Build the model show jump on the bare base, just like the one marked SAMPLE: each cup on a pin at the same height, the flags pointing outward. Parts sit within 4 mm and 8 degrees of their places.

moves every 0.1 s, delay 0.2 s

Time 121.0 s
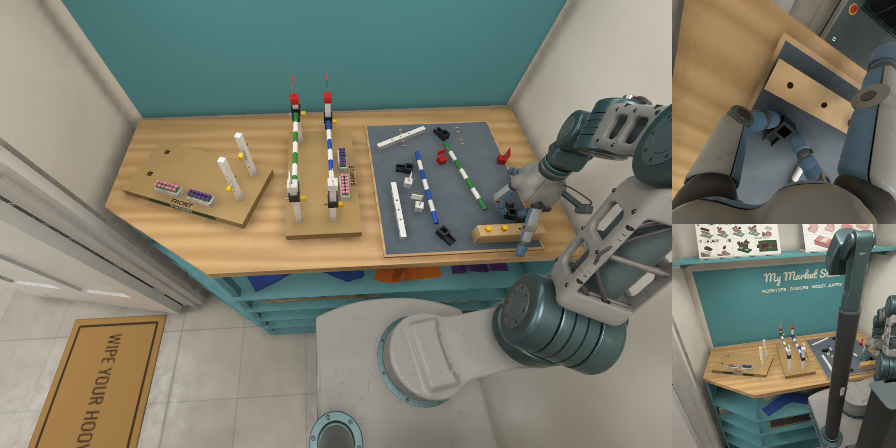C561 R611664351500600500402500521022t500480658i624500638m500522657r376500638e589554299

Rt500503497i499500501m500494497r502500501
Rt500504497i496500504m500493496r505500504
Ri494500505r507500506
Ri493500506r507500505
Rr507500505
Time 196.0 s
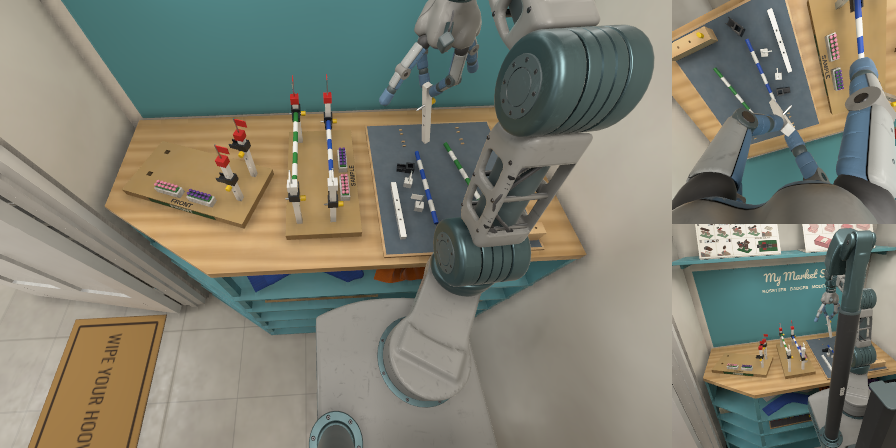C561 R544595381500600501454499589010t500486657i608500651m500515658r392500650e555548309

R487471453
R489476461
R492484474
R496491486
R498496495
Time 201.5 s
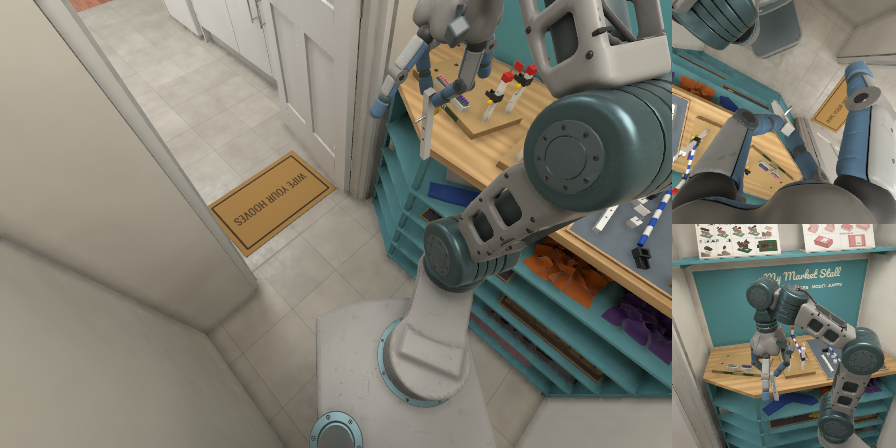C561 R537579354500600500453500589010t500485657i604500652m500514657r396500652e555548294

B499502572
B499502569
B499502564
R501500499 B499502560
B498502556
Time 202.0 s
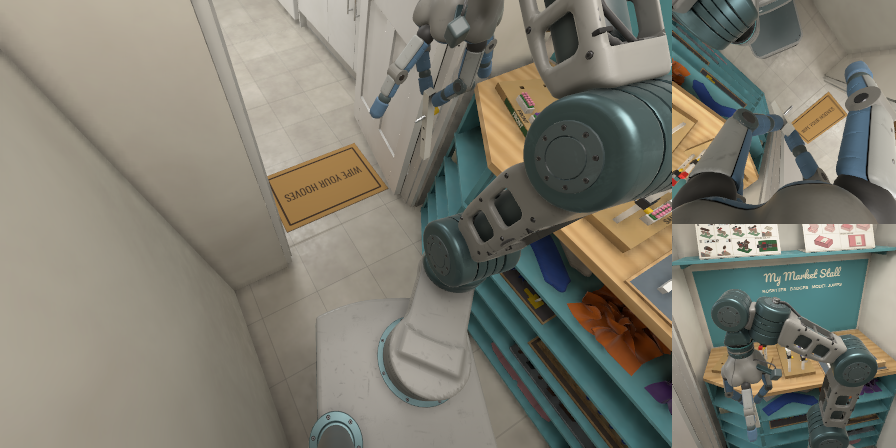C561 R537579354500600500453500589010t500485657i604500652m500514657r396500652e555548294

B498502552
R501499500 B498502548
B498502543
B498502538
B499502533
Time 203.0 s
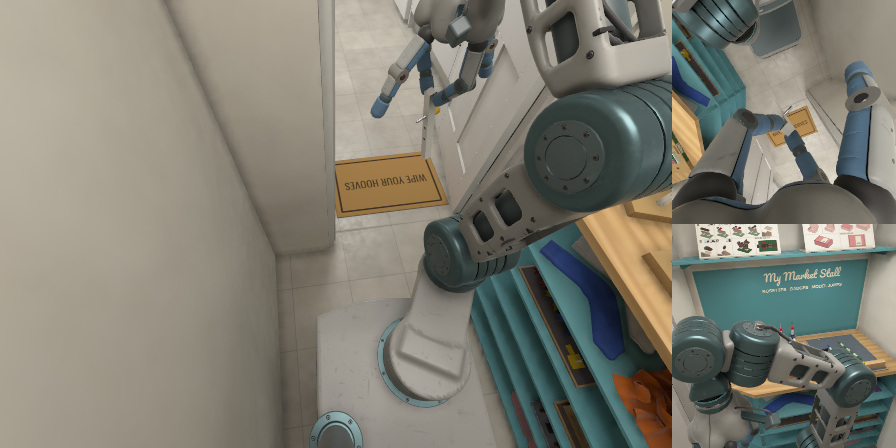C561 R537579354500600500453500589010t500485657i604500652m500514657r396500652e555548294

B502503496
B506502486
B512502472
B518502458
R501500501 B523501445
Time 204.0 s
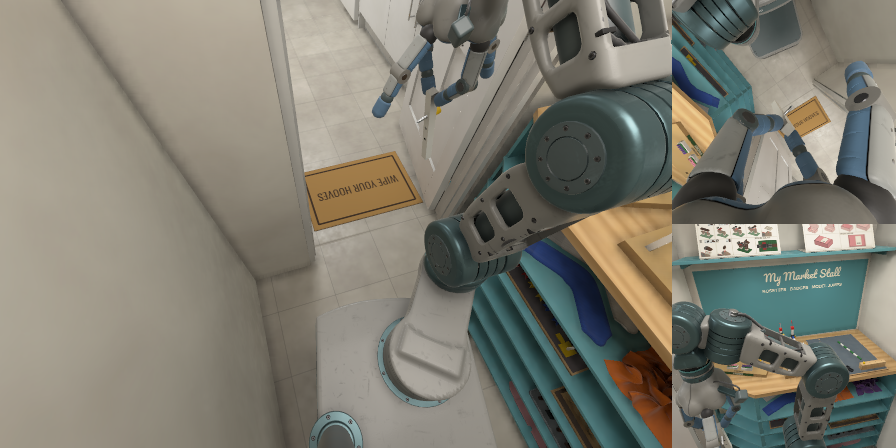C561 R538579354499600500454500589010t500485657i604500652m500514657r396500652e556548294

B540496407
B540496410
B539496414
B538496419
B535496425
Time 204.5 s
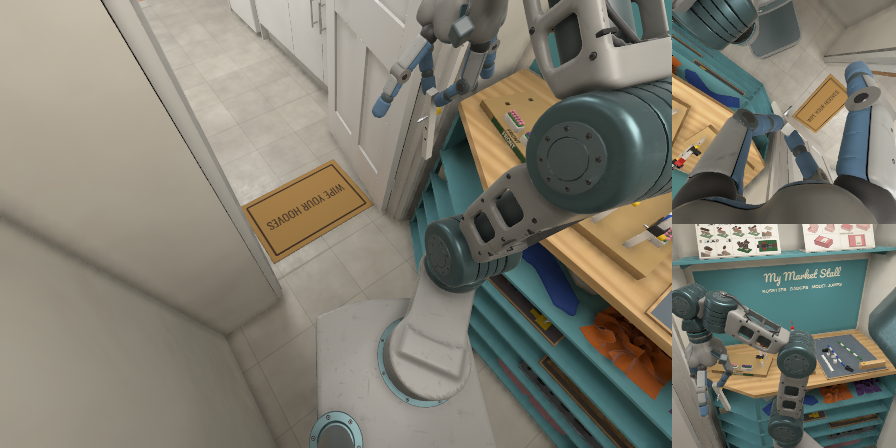C561 R538579354499600500454500589010t500485657i604500652m500514657r396500652e556548293

B532496434
B528497444
B523497455
B517498465
B512498478
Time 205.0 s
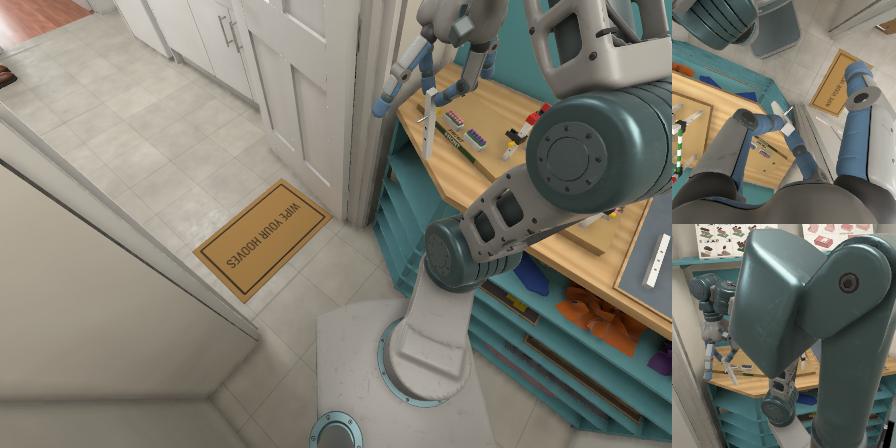C561 R538579354499600500454500589010t500485657i604500652m500514657r396500652e555548292

R499500499 B506498491
R498500500500499499500 B502498498
hold
B501498498
B503498495
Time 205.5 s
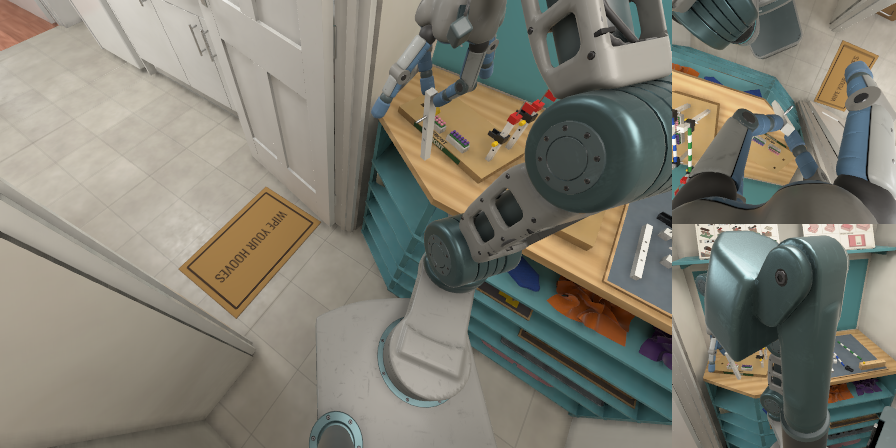C561 R537579354500600500453500588010t500485657i604500652m500514657r396500652e556548294

B504498493
B504498492
B505498491
B506498490
B506498489
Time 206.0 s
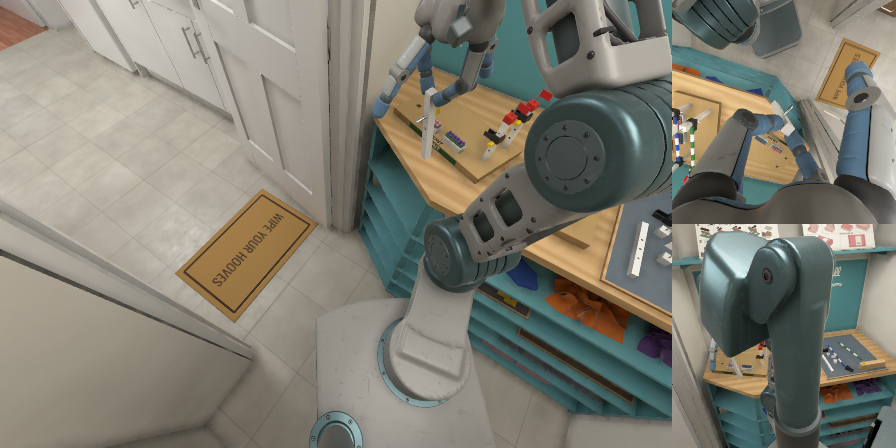C561 R537579354500600500453500588010t500485657i604500652m500514657r396500652e556548294

B506498488
B507498487
B508498486
B509498486
B509498486
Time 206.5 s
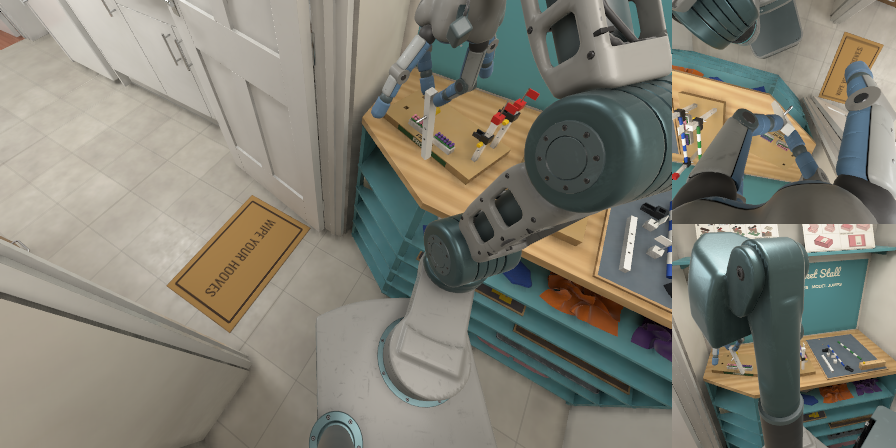C561 R537579354500600500453500589010t500485657i604500652m500514657r396500652e555548294

B508498486
B508498486
B508498484
B509498485
B509498485
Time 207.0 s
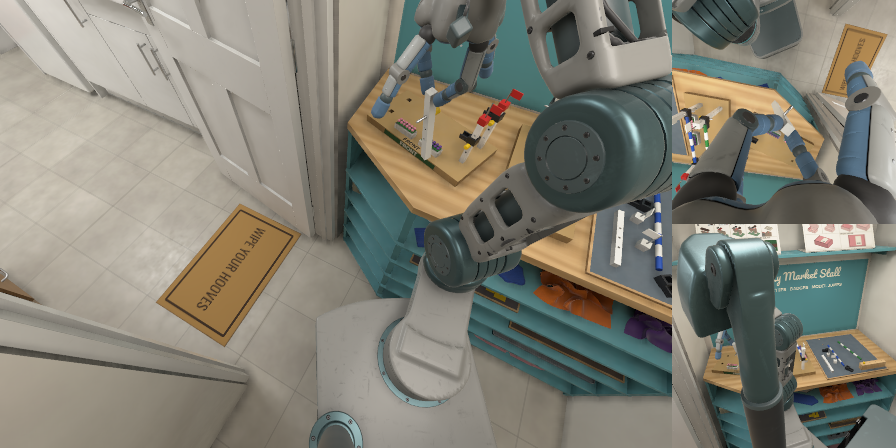C561 R537579354500600500453500589010t500485657i604500652m500514657r396500652e555548294

B508498487
B507498488
B507498487
B506498487
B505498489
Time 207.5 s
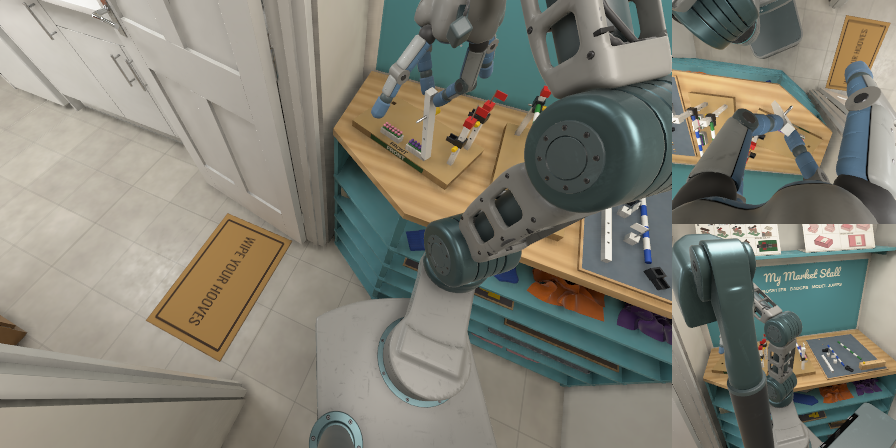C561 R537579354500600500453500588010t500485657i604500652m500514657r396500652e555548294

B505498490
B505498489
B504498491
B503498493
B502498493
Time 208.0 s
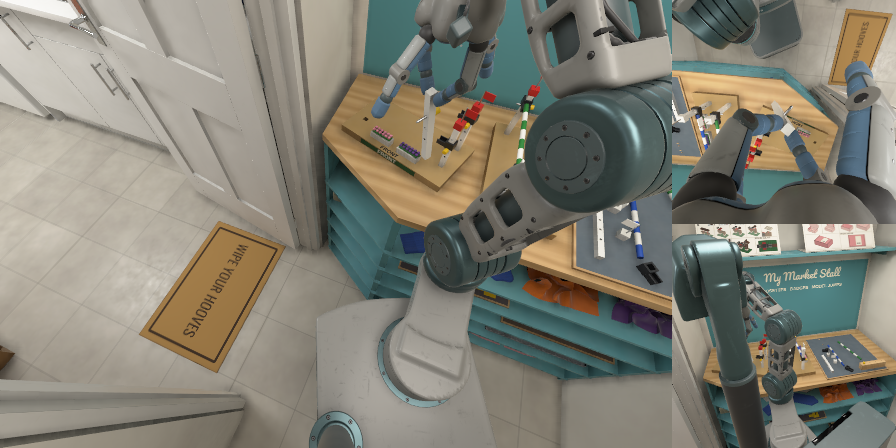C561 R537579354500600500453500588010t500485657i604500652m500514657r396500652e555548294

B501498494
B501498495
hold
hold
B499498498
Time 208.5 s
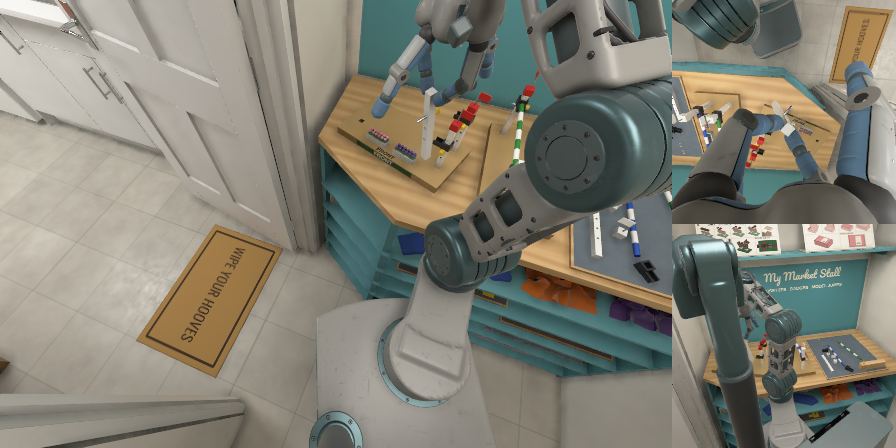C561 R537579354500600500453500589010t500485657i604500652m500514657r396500652e555548294

hold
B500498497
B501498496
B501498496
B501498497
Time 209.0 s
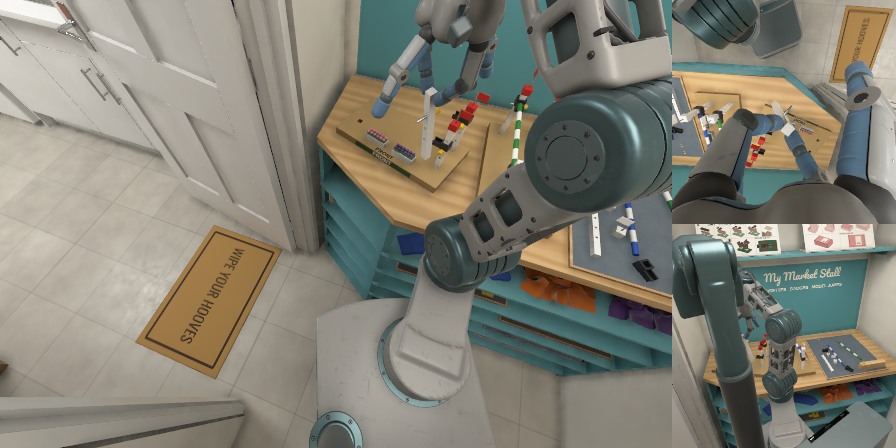C561 R537579354500600500453500589010t500485657i604500652m500514657r396500652e556548294

B502498497
B502498496
B502498496
B502498495
B502498494
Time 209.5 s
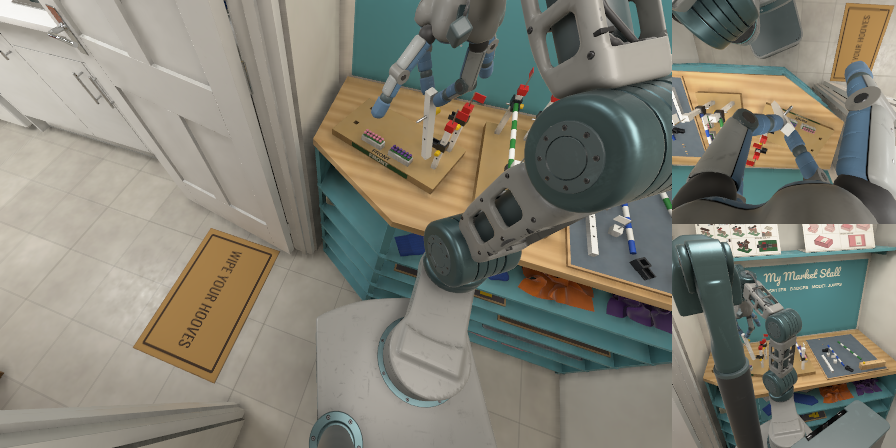C561 R537579354500600500453500588010t500485657i604500652m500514657r396500652e555548294

B503498494
B503498494
B503498494
B503498493
B503498492
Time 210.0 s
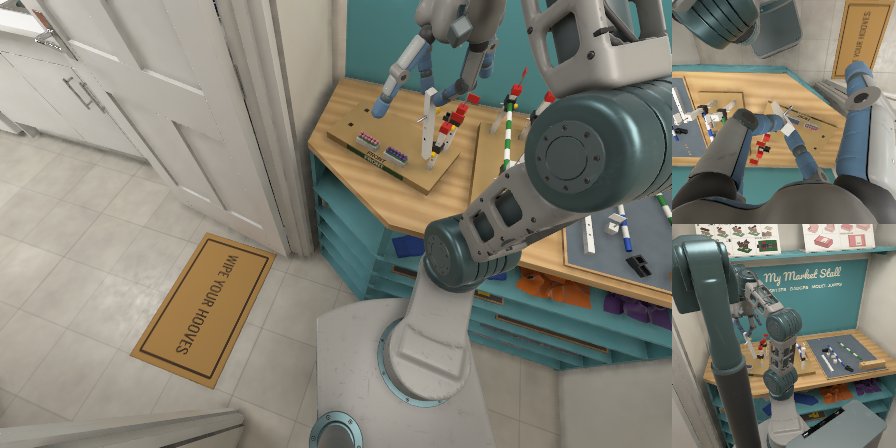C561 R537579354500600500453500588010t500485657i604500652m500514657r396500652e556548294

B503498493
B504498492
B504498492
B504498492
B504498492
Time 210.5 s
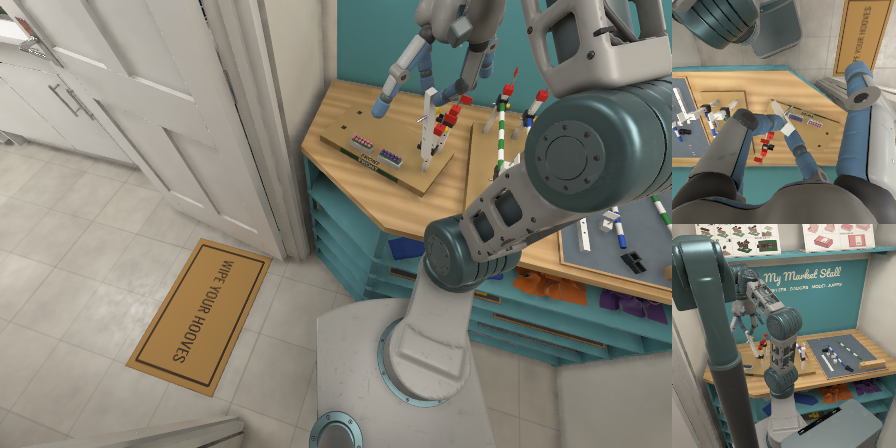C561 R537579354500600500453500589010t500485657i604500652m500514657r396500652e555548294

B504498492
B504498492
B504498491
B503498491
B503498492
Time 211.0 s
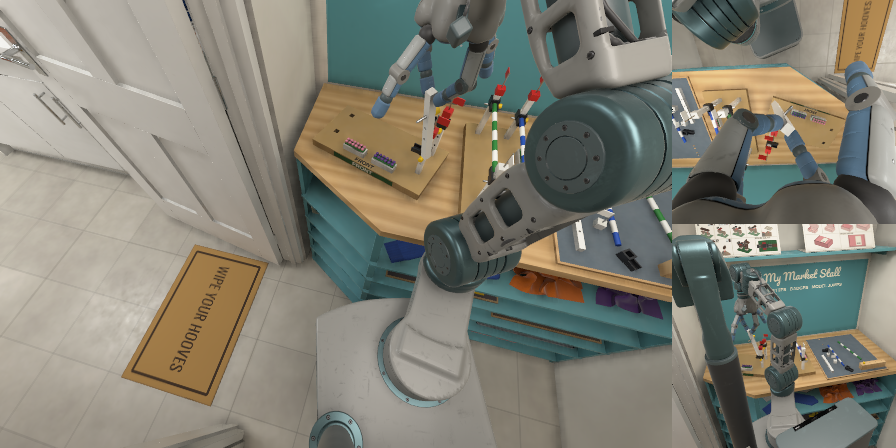C561 R537579354500600500453500589010t500485657i604500652m500514657r396500652e556548294

B504498491
B504498491
B503498493
B503498493
B503498492
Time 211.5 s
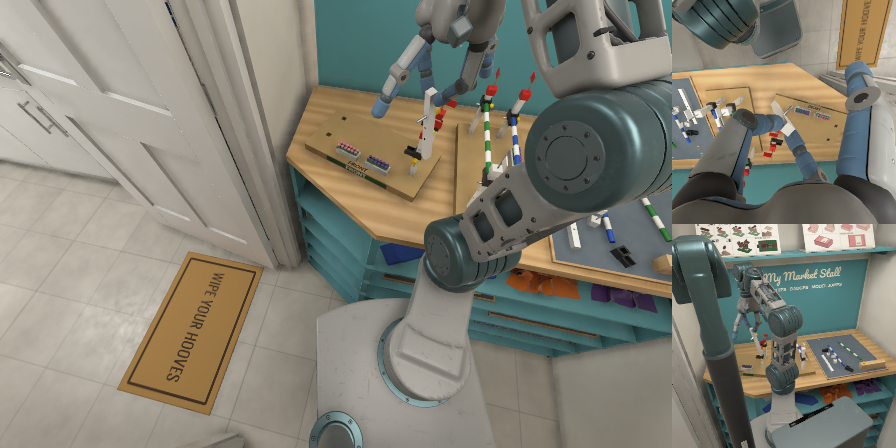C561 R537579354500600500453500588010t500485657i604500652m500514657r396500652e555548294

B503498492
Rt500505497m500495498 B503498493
B503498494
B503498495
B502498495
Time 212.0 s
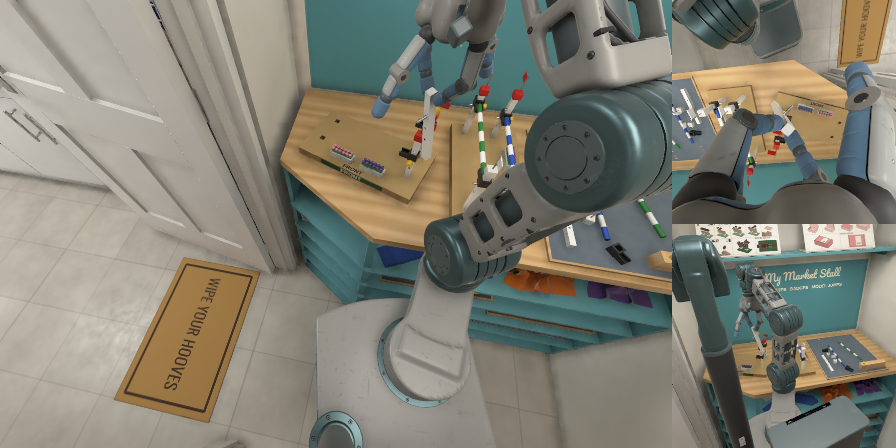C561 R537579354500600500453500588010t500486657i604500652m500515658r396500652e555548294

Rm500493497 B502498495
B502498494
B502498495
B501498497
B501498497
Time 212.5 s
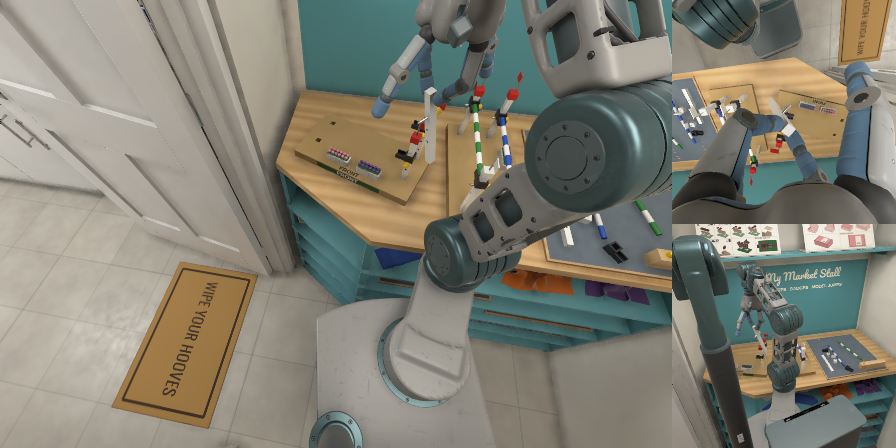C561 R537579354500600500453500588010t500486656i604500652m500515658r396500652e555548294

hold
B500498498
hold
B500498498
B505498490
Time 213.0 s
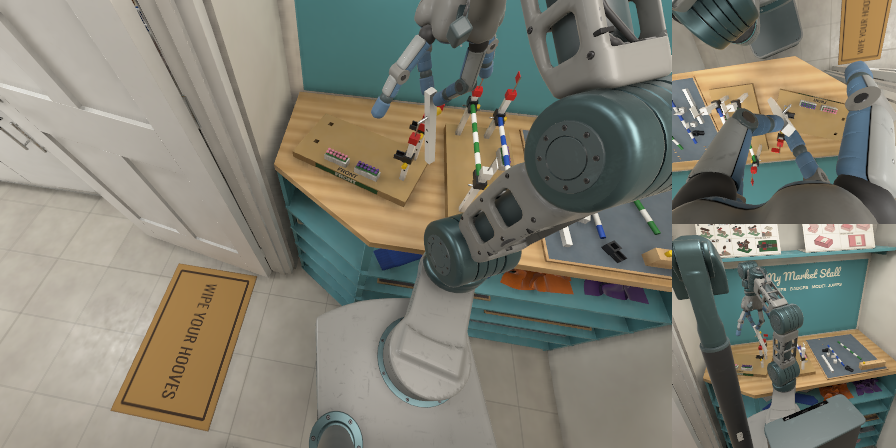C561 R537579354500600500453500588010t500486656i604500652m500515658r396500652e556548294

Rt500503499m500492496 B513498475
B520497463
B523497462
R501500500 B521498471
R500499499 B513498487
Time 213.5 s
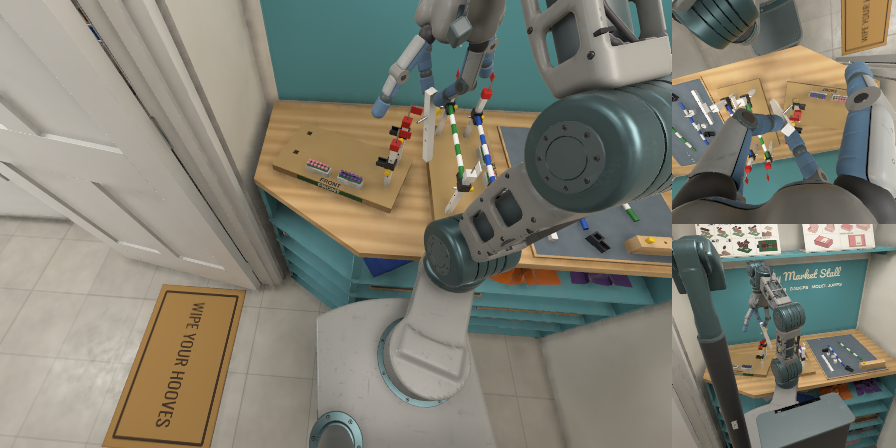C561 R537579354500600500453500589010t500485657i604500652m500515658r396500652e555548294

hold
hold
hold
hold
hold
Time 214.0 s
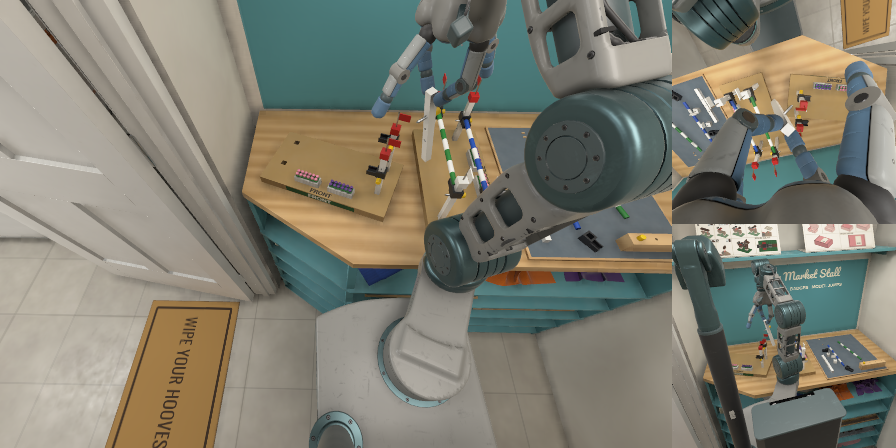C561 R537578354500600500453500589010t500485657i604500652m500514658r396500652e556548294

hold
hold
hold
hold
hold
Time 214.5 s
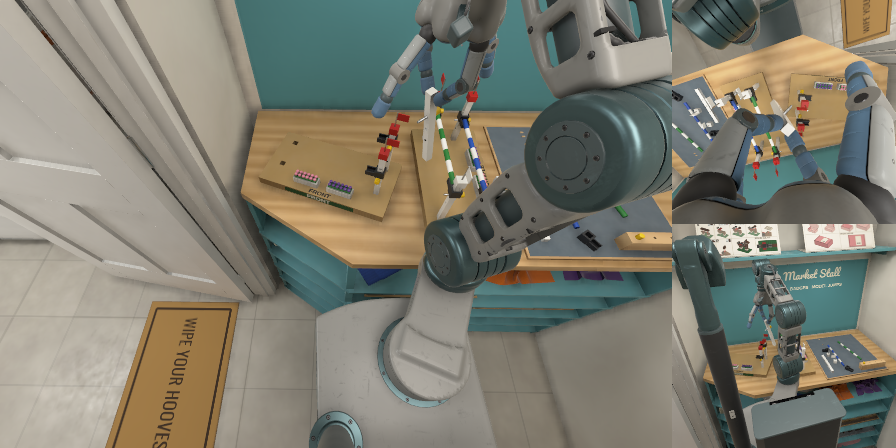C561 R537579354500600500453500589010t500485657i604500652m500514658r396500652e555548294

R496501498500506500500 B500500500
R490502495500514500500
R481504492500525500500
R474507491500535500500
R469510493500542500500
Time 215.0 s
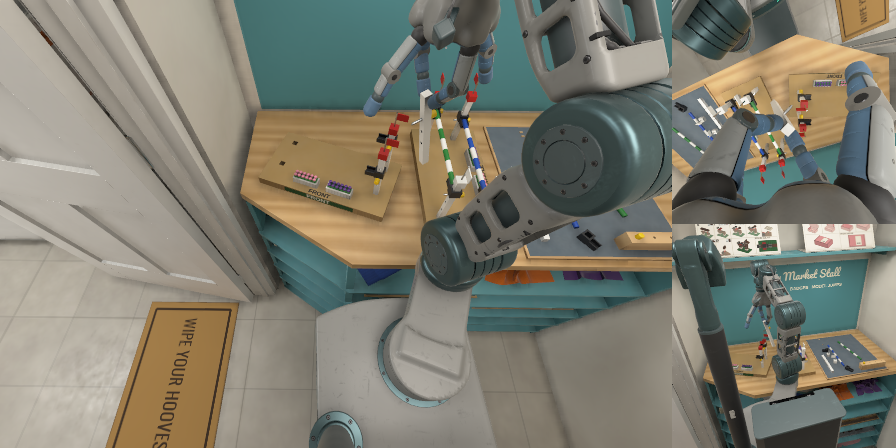C561 R533580352500600500473500596010t500485657i604500652m500514658r396500652e554549292

R467512497500546500500
R467513502500547500500
R468514507500548501500
R470515512500548501500
R471517516500545500500
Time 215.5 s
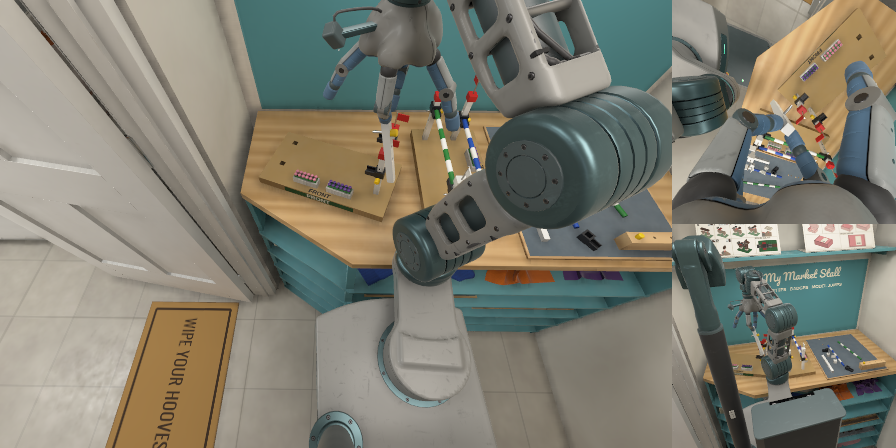C561 R516586352500600500553500585010t500485657i604500652m500514658r396500652e544549292

R466522525500532500500
R461526535501517500500
R461529542501506501500
R463529545
R467527544504499502500e483503537
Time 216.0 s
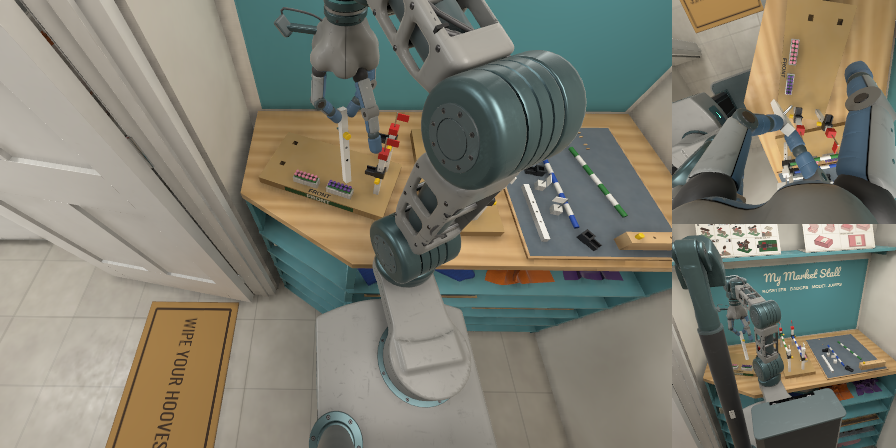C561 R497599367500600499587500549010t500485657i604500652m500514658r396500652e530548305

R469525541509500504500
R475521534514509505500
R479516526518520504500
R483513521517530506500
R487512519515536509500
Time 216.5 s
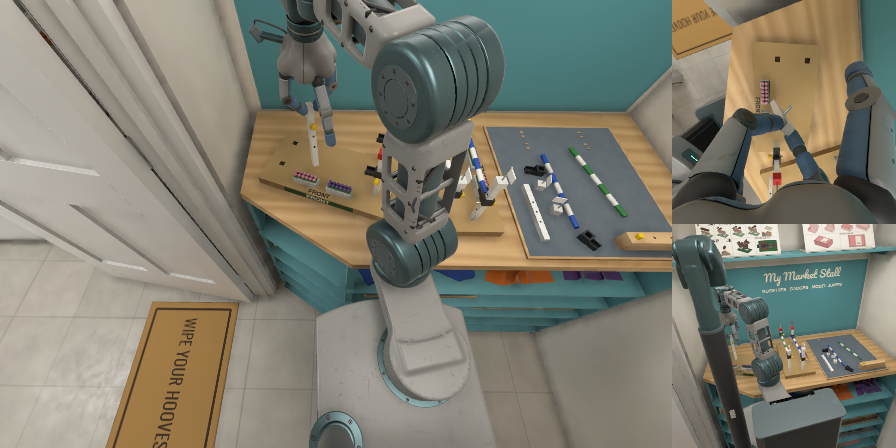C561 R482611387497599516594497535010t500485657i604500652m500514658r396500652e520549315

R488513519514537513500
R487514517514535515500
R488514514513528514500
R491514512512520511500
R495511508509511507500
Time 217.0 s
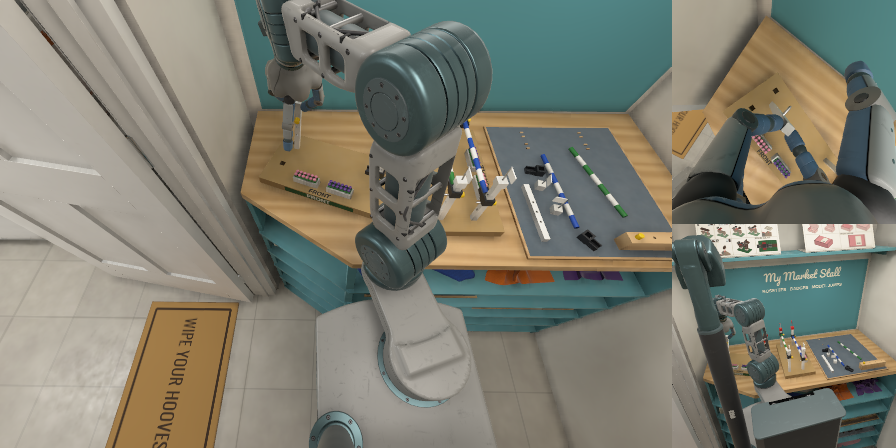C561 R474619397494591542595518475010t500485657i604500652m500514658r396500652e517548311

R498507503505504503500
hold
R500500500501500500500
hold
R500500500
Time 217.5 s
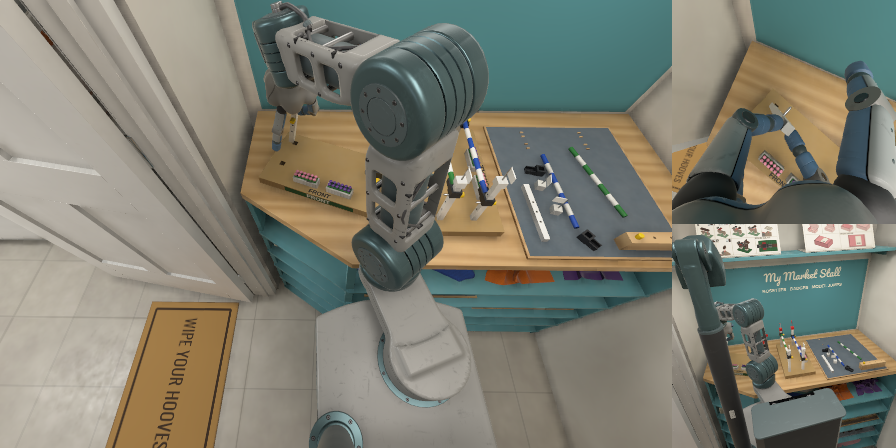C561 R473622399494586550591526467010t500485657i604500652m500514657r396500652e517548310

hold
hold
hold
R500503500502501498500
R500506500503502496500
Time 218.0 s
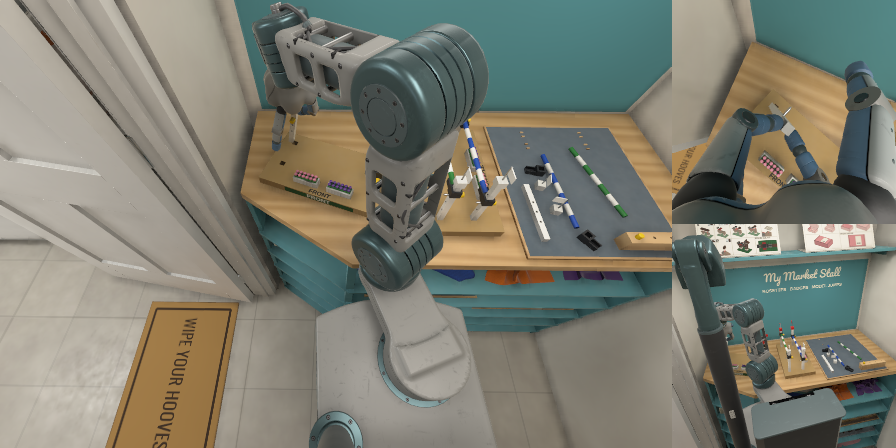C561 R473622399494586551591526467010t500485657i604500652m500514657r396500652e517548310

R499507500
R499506500
R501503499
R501501497
R500501496
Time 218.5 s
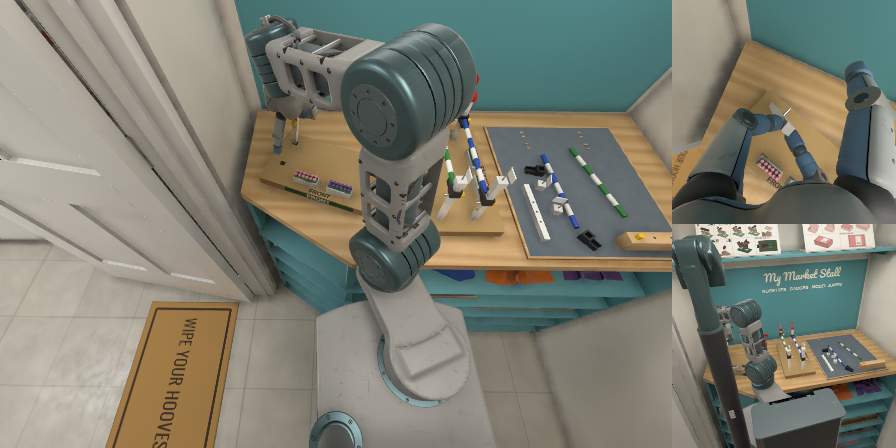C561 R473625399498585553591523466010t500485657i604500652m500514657r396500652e514549310

R501501497
R501500498
R501500499499500499500
R498499504496500498500
R494497511492500496500
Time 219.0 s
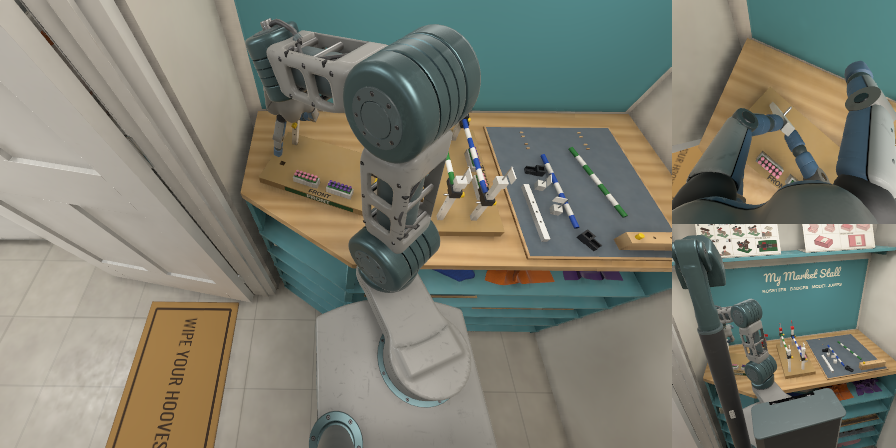C561 R473626398498585553591523466010t500485657i604500652m500514657r396500652e515548310

R492497515490500494500
R492498516490500494500
R492499516490500495500
R492500515491500495500
R495500510494500497500
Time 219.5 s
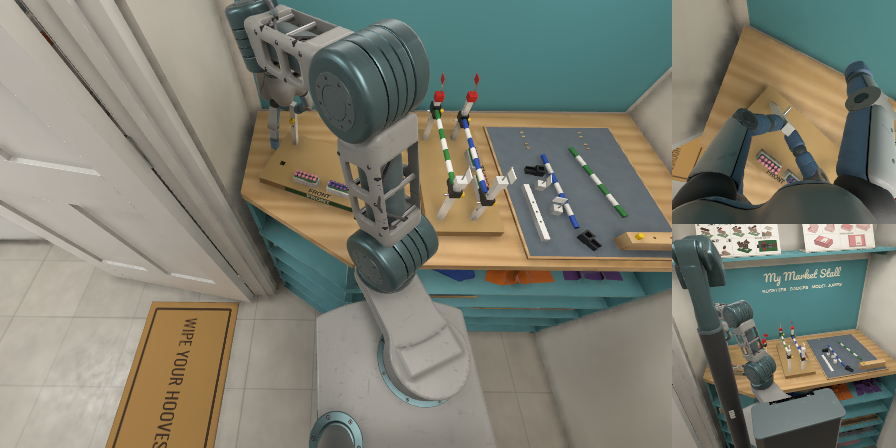C561 R470625405506593537593508464010t500485657i604500652m500514657r396500652e503553322

hold
hold
hold
hold
hold
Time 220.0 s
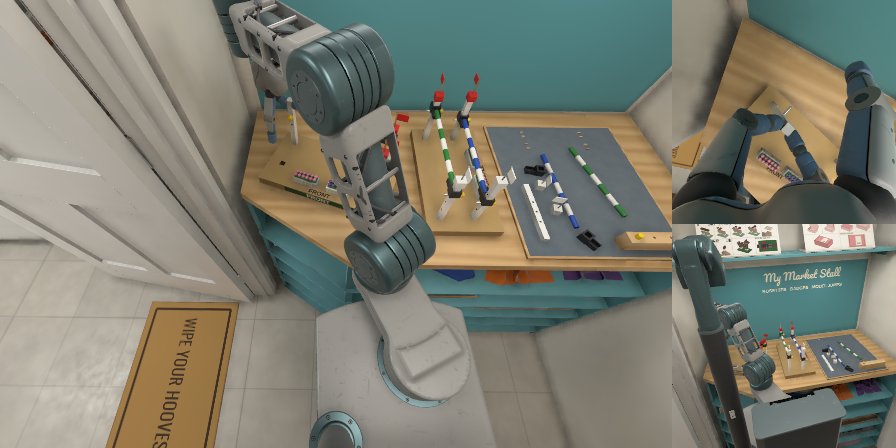C561 R469625407509594532593504463010t500485657i604500652m500514657r396500652e499556327

R500500501
R497502506497500498500
R495504511494500496500
R494507510494500497500
R497507506
R501505502499500499500
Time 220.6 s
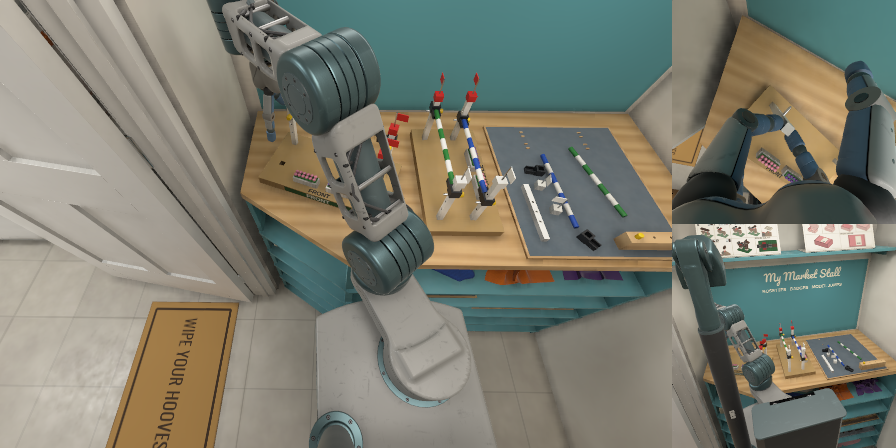C561 R467626410512596527593499463010t500485657i604500652m500514657r396500652e492562333

R500503501
R499502500
hold
R501501500
hold
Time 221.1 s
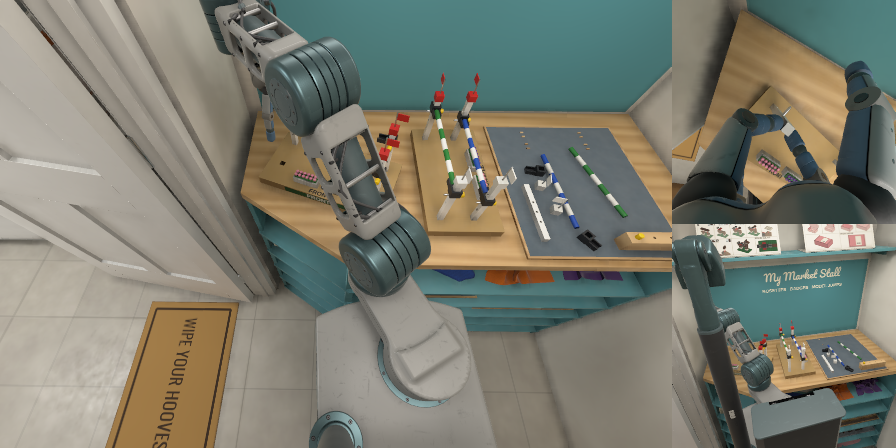C561 R467628411513596525593497463010t500485657i604500652m500514657r396500652e491564334

Rt500503499m500495498
Rt500501499m500498499
R500500500t500499500m500501500
Rt500497500m500503500
R500500501500500501500t500495500m500505500
R503502507498500503500t500492500i510500494m500508500r490500494
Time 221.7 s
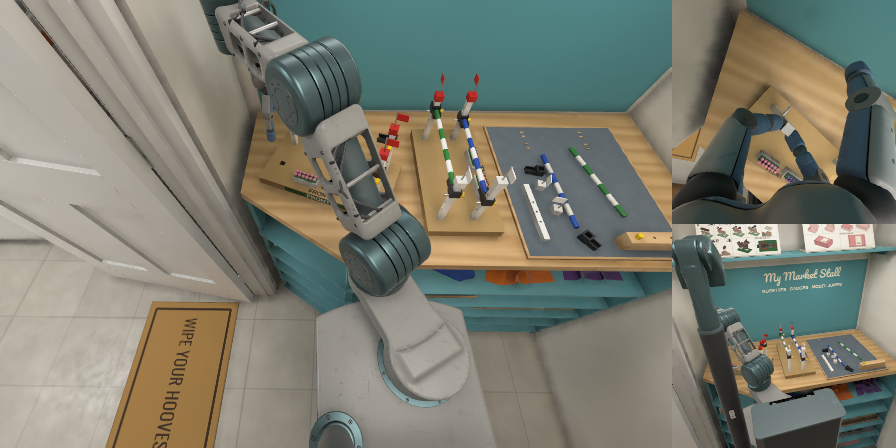C561 R467628411513596525593497463013t500484657i604500652m500516658r396500652e491564334

R506506515495500506500t500495500i513500492m500506500r486500491
R505512526492500510500i513500491r484500489
R501516531491499512500i511500491m500501500r489500491
R498517525493499510500i508500493r493500494
R495516515496499507500i506500495
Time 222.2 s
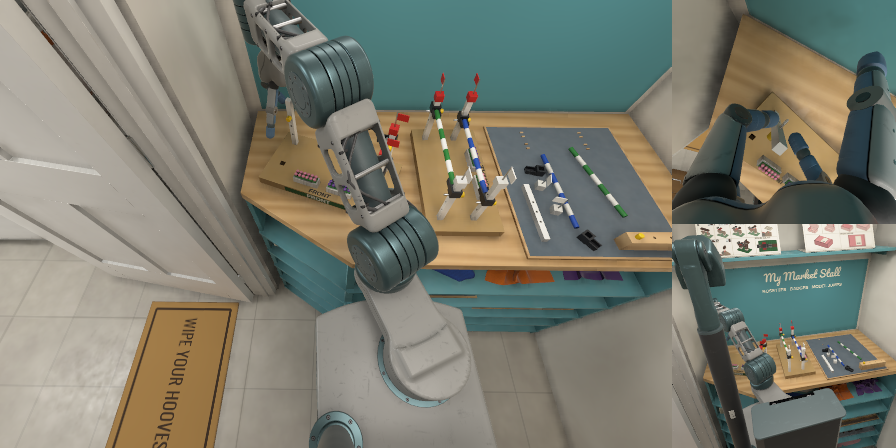C561 R467633420501599515593505464026t500477657i618500643m500523658r380500642e497570345

R494509504498500504500r498500498
R496503497
R497500494r499500499
R497500493
R498500495r499500499
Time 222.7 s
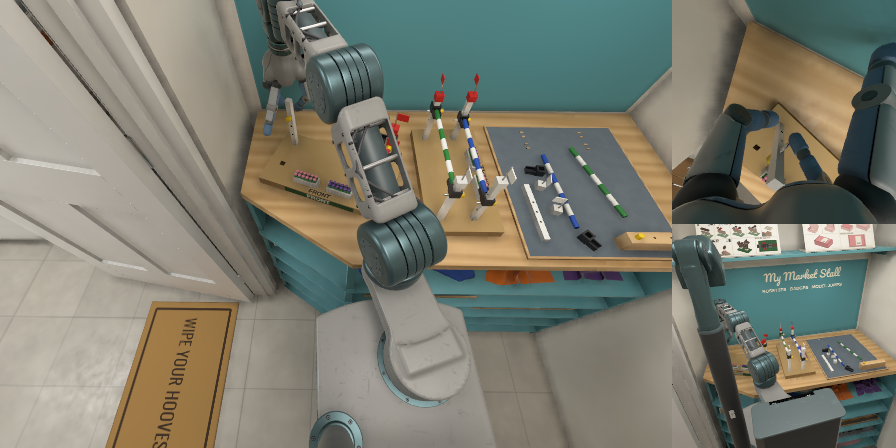C561 R465637422495599511593509463026t500477657i624500638m500523658r377500639e501573350

R499500497
hold
hold
hold
R500500499
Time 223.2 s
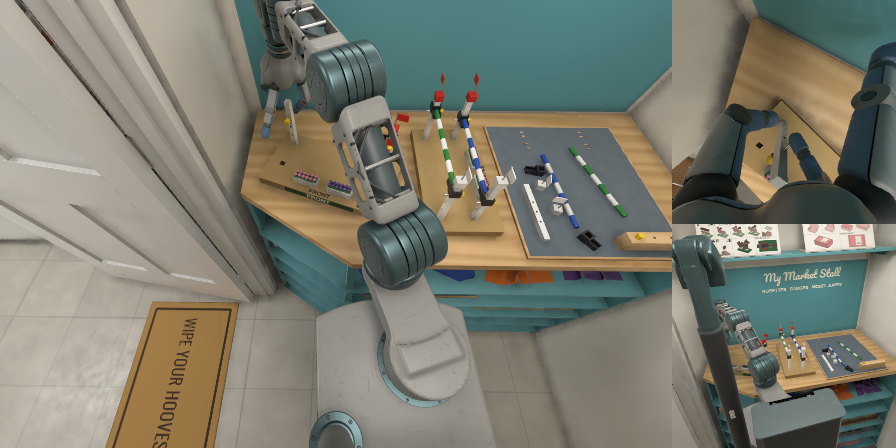C561 R465637420495599511593509464026t500477657i624500638m500523658r376500638e501572349

R499500498
hold
hold
hold
R502498503
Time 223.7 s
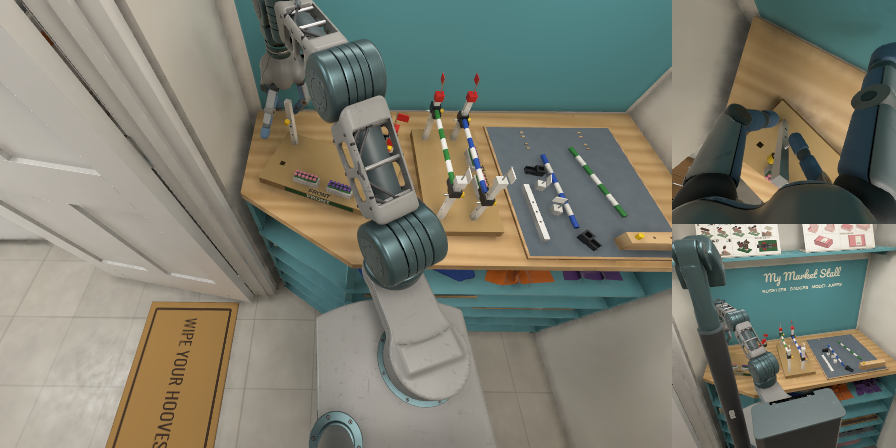C561 R464637420495599511593509464026t500477657i624500638m500523658r376500638e501571349

R503496506
R502490505501500501500
R502482501503500502500
R508468496504500503500
R516458492504499502500
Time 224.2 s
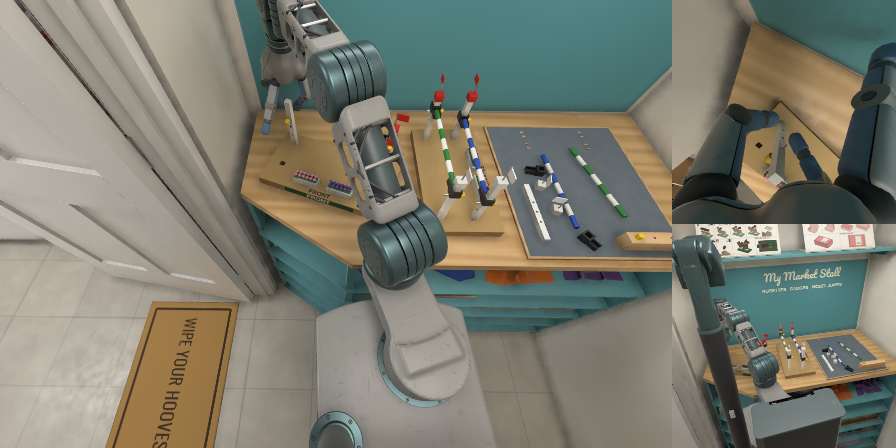C561 R465634421494599512593510464026t500477657i624500638m500523658r376500638e502572349

R532459486503496500500
R545468480501493498500
R555478477499492497500
R559486476498492496500
R559491475498491495500
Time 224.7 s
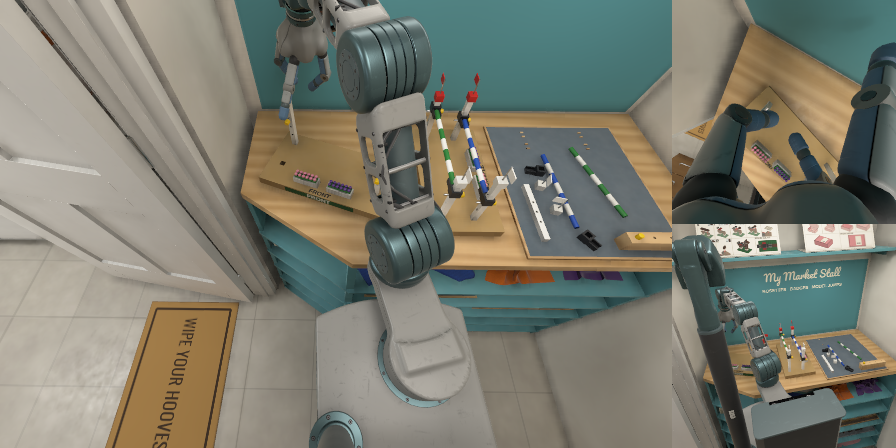C561 R484615414492598517595512472026t500477657i624500638m500523658r376500638e516557336

R560491474498491496500
R560491474498491496500
R561491474499491496500e531491471
R560491474500491497500
R561491474501491498500
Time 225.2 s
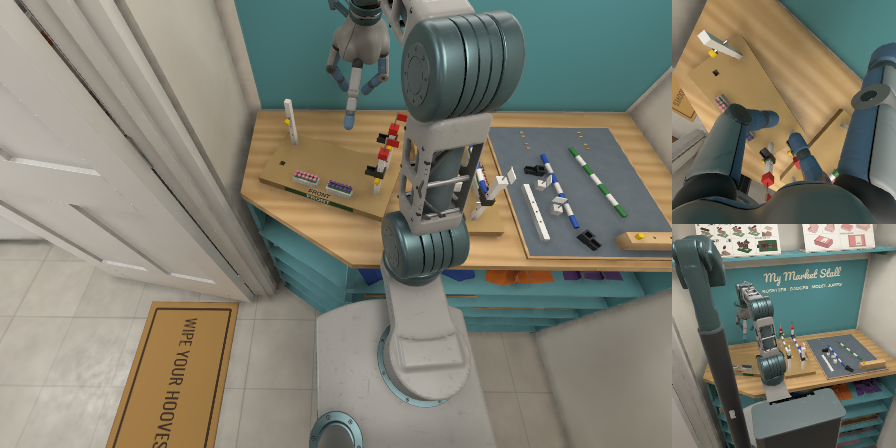C561 R515610400497599515599505489026t500477657i624500638m500523658r376500638e533549320

R560491474502492498500
R559492474503492498500
R559494474502492498500
R560497474501492497500
R560500475500491497500
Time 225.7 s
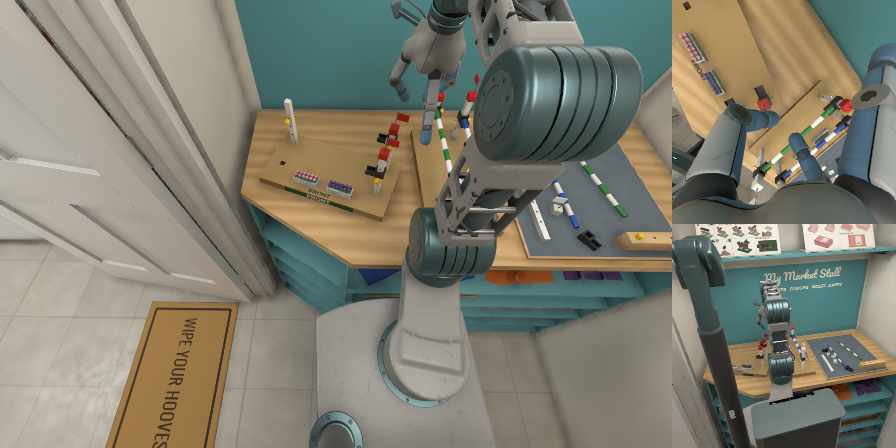C561 R548605386497598519600502505026t500477657i624500638m500523658r376500638e547548302

R560503475499491498500
R560507475498492498500
R559510475497492499500
R558513475495491500500
R559517476494491501500
